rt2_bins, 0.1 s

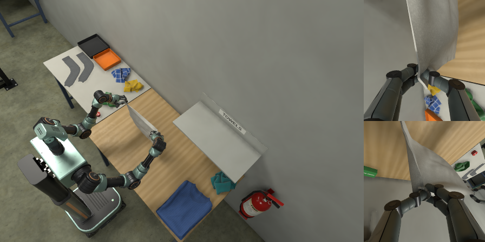R 626 -183 320, 41 58 -70, -62 74 25, 0, tips 0 -3 141, 12 9 146, -12 6 144. L 628 183 322, 68 -18 -71, -69 18 -70, 0, tips 0 3 141, 12 -5 144, -12 -7 144. Base. Camera 61 -795 1944, 41 30 -86, 71 -69 10

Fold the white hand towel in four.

0 128 128 128 128 128 128 255 128 128 128 128 128 128 128 128 128 128 128 128 128 128 128 255 128 128 128 128 128 128 128 128 128 128 128 128
